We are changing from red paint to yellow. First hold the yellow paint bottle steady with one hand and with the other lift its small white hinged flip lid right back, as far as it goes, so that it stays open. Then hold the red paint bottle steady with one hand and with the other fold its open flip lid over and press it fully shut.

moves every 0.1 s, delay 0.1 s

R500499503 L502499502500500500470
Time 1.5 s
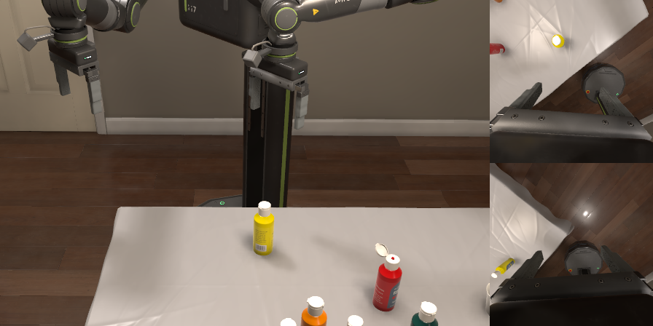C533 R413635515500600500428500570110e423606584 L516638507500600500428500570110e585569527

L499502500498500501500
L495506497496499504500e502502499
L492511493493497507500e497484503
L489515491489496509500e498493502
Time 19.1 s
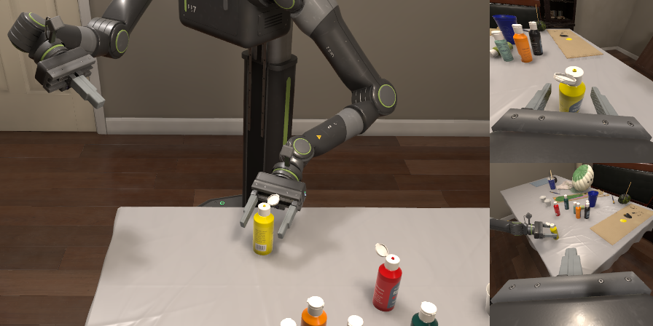C533 R427630503572550451444500417000e411628595 L509690479461534414409500541075e583659575

L500499501
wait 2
L504498511500500500505
L509497522
L514493533
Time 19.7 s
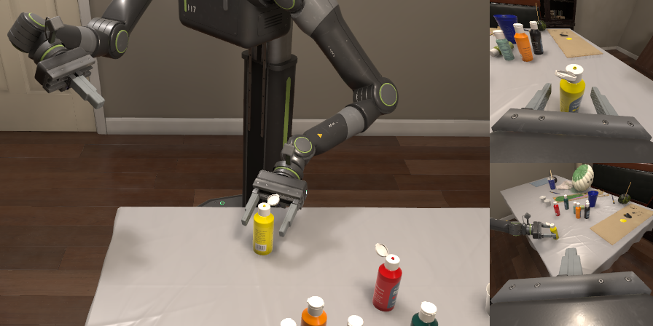C533 R427630503572550451444500417000e411628595 L510690482462534414409500541075e584658577

L518489538
L525487531500498500500
L533487518500496500500
L541490502499494500500
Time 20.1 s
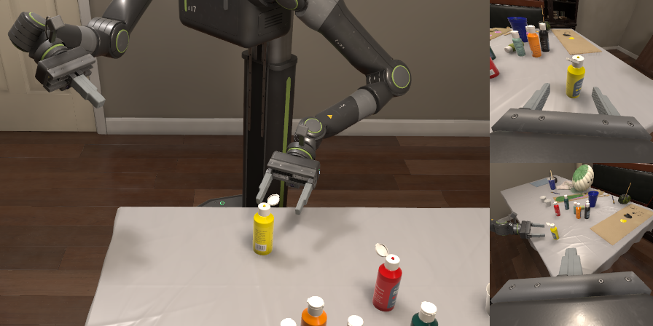C533 R427630504572550451444500417000e411628595 L520685495463535414408500539080e593651588

L545494489499493500500
L546497481500492500500
L545499477500491500500
L542500473499491500500
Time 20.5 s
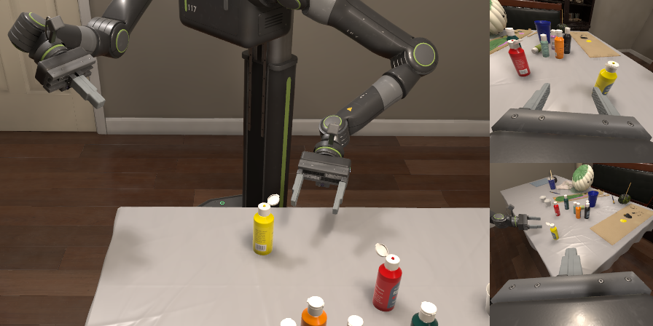C533 R427630503572550451444500417000e411627595 L539683489473535410404500529080e605634581

L539500470499491500500
L537500467500492500500
L536500466500492500500
L534500466500492500500
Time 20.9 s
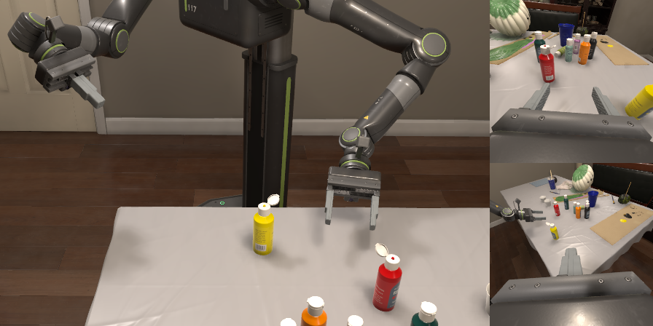C533 R427630503572550451444500417000e411628595 L556684475484534407401500517080e608624570

L530500468500493500500
L522499475500495500500
L515499484500497500500
L508499493
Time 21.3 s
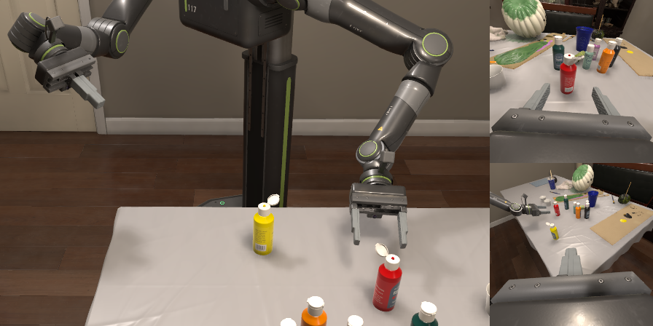C533 R427630503572550451444500417000e411628595 L568684461492534406400499508080e606622562

L503498499
hold
hold
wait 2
L499503494
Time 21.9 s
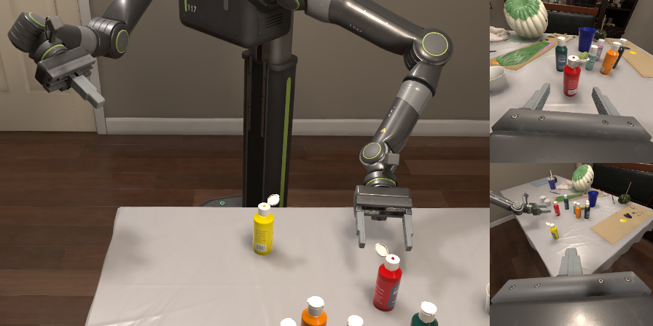C533 R427630503572550451444500417000e411628595 L569684460493534406400500508080e606621561

L498507486
L498508479
L498508474
L498506472
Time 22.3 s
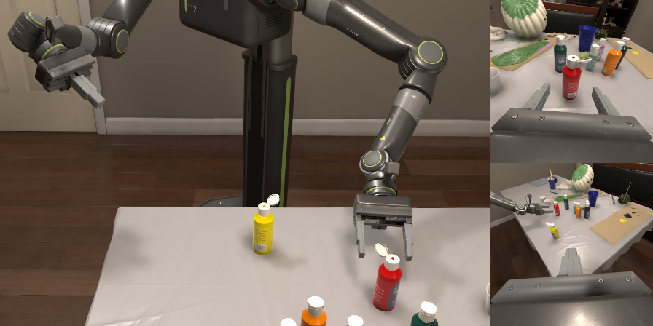C533 R427630503572550451444500417000e411628595 L569687454493534406400500508080e602627559

L498504473
L499502479500499500500
L499500485
L500499493
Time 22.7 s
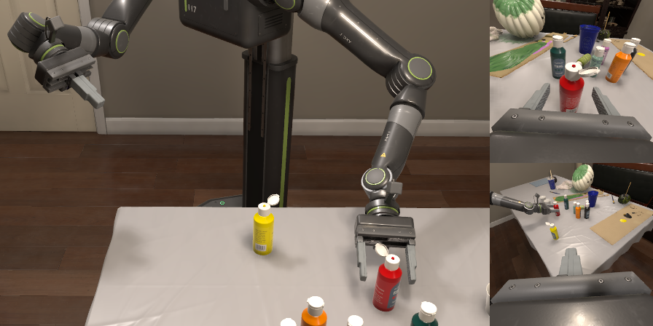C533 R427630503572550451444500417000e411628595 L568690442493534406400500507080e595635553

hold
hold
L500498502500500500460
L500498501500500500460
L500499501499500500460
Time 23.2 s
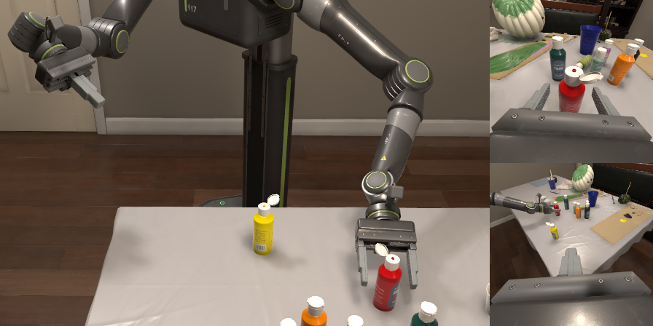C533 R427630503572550451444500417000e411628595 L568690440493534406400500507080e594635552

R500499502
L500498502500500500500
L500498502500500500460
L500498501500500500460
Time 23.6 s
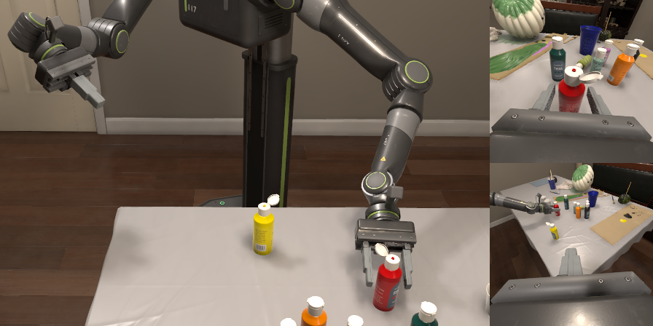C533 R427630503572550451444500417000e411628595 L567690440493534406400500507053e594635552

L500499501500500500460
L500499501500500500490
L500499501500500500490
L500499501500500500490
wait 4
R502490505500498500500 L500487501
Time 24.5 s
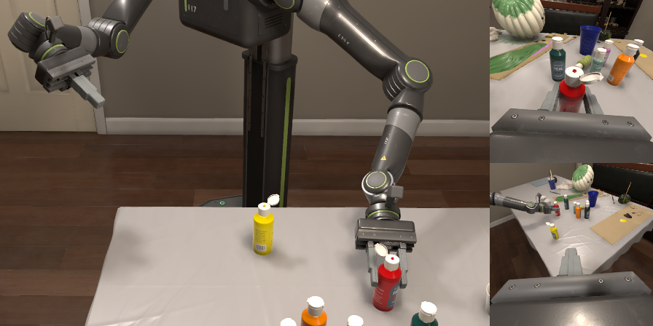C533 R427630503572550451444500417000e411628595 L567690440493534406400500507042e594635552

R504480508500496500500 L500474501
R506470511500495500500 L500460502
R507464514500493500500 L499450503
R508461515500492500500 L491447505499502499500
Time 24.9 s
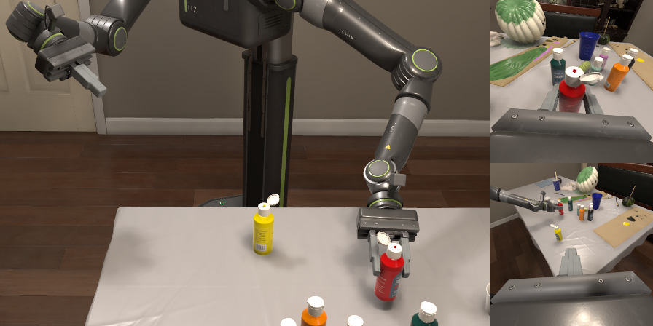C533 R429622506574550455448500415000e410625594 L568680440493534406400500507042e599625550

R507464514500493500500 L481450508499503499500
R505472511500494500500 L471456511500504500500
R503480508500496500500 L463462514500505500500
R502489505 L458468517499506500500
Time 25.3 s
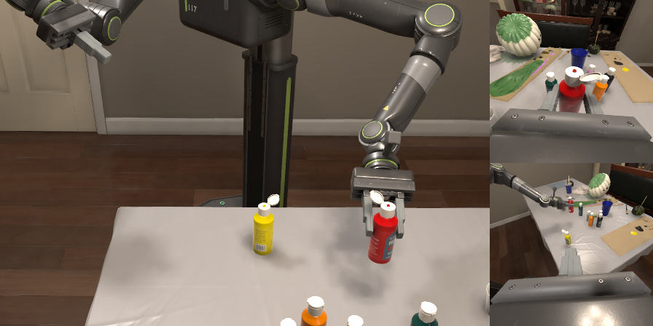C533 R432607511578550463457500410000e408617592 L560659443490535407401500511042e601597542

L455474519499506500500
L453479520500507500500
L452481521500507501500
L452483523499507501500
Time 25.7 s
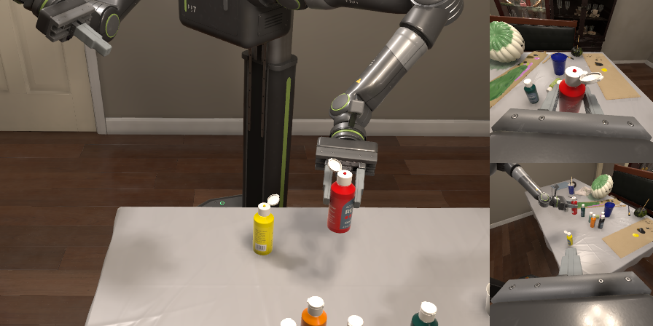C533 R432605511579550464459500409000e407615591 L540649450481535408402501520042e595581534

L451486523499507500500
L451487523500508500500
L450487523500508500500
L451488524499507500500
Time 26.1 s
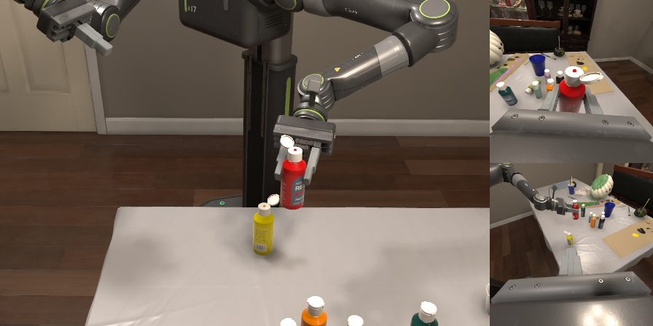C533 R432605511579550464459500409000e407615591 L518643460472535411405500530042e597598536

L450489525499507500500
L451489525499507500500
L451489525500507500500
L451490525500506500500
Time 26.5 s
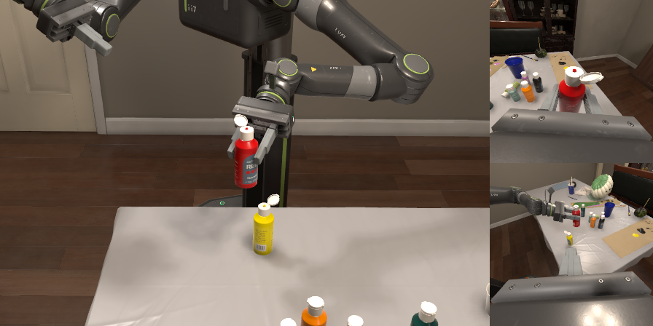C533 R432605511579550464459500409000e407615591 L496638470463534414408500540042e586630537

L452490526499506500500
L452489527499506500500
L453489527500506500500
L453490528500506500500
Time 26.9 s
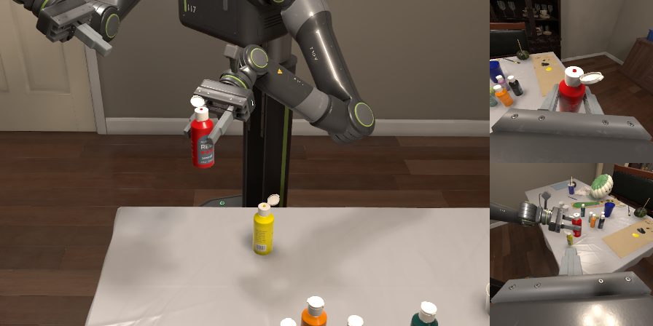C533 R432605511579550464459500409000e408615591 L475634481455534417412500548042e557658540

L453490528500505500500
L455489528500504500500
L458489527500503500500
L467491523500502500500
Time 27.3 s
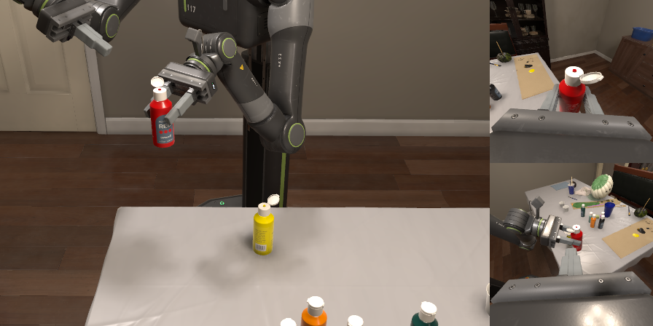C533 R432605511579550464459500409000e408615591 L454630493449534421416500555042e519671553

L478493518
L490496510
hold
L500499501
